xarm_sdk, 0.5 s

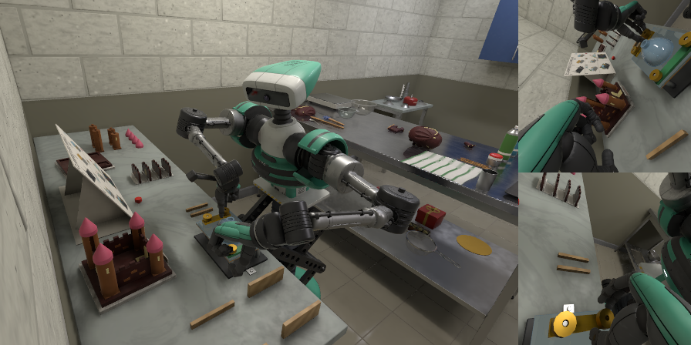R 343 61 93, 1 -2 -100, -53 -85 1, 36, tips 15 21 124, 24 72 126, 6 71 125, -10 41 66, -22 39 59. L 518 367 187, 39 -13 -91, -4 99 -16, 16, tips 17 -26 107, 17 -69 108, 6 -44 74, -10 -40 66, -21 -39 60. Base. Camera 770 787 658, -55 -70 -45, -80 59 7
right.set_servo_cartesian([343.1, 60.8, 92.8, 179.2, -1.0, -32.1])
right.set_gripper_position(315)
right.move_thumb(15.4, 21.0, 124.4)
right.move_index(23.9, 72.4, 125.7)
right.move_middle(6.2, 70.8, 124.6)
right.move_ring(-10.0, 40.6, 66.0)
right.move_little(-21.6, 38.8, 59.5)
left.set_servo_cartesian([518.0, 366.6, 187.4, -169.8, 22.5, -173.5])
left.set_gripper_position(138)
left.move_thumb(17.0, -25.6, 106.6)
left.move_index(17.0, -68.7, 108.0)
left.move_middle(6.4, -43.8, 74.3)
left.move_ring(-10.0, -39.9, 65.8)
left.move_little(-21.1, -38.8, 59.7)
base.move(0.0, 0.0, 0.0)

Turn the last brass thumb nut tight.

right.set_servo_cartesian([343.5, 60.6, 91.8, 179.0, -1.0, -33.0])
right.set_gripper_position(165)
right.move_thumb(15.4, 31.9, 124.4)
right.move_index(23.9, 60.4, 125.7)
right.move_middle(6.2, 61.6, 125.4)
right.move_ring(-10.1, 40.7, 65.2)
right.move_little(-21.3, 38.9, 59.6)
left.set_servo_cartesian([518.6, 366.1, 187.3, -169.8, 22.5, -173.5])
left.set_gripper_position(137)
left.move_thumb(16.9, -24.8, 106.7)
left.move_index(16.7, -68.7, 107.9)
left.move_middle(6.4, -43.8, 74.4)
left.move_ring(-10.1, -39.6, 65.5)
left.move_little(-21.4, -39.2, 59.1)
base.move(-0.1, 0.1, 0.0)
